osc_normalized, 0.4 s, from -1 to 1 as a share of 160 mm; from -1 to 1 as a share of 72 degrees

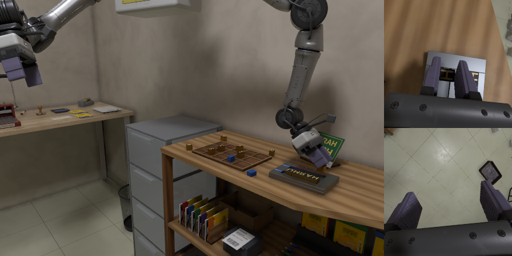R 517 -32 1203, 0 35 -94, 72 65 24, 94. L -13 642 935, 15 70 -70, 98 -21 0, 25. Camera 889 738 1260, -81 -53 -26, -55 84 0

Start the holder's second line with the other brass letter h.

[0.000, 0.000, 0.000, 0.000, 0.000, 0.000, -1.00, 0.001, 0.009, -0.121, 0.000, 0.000, 0.000, 1.00]
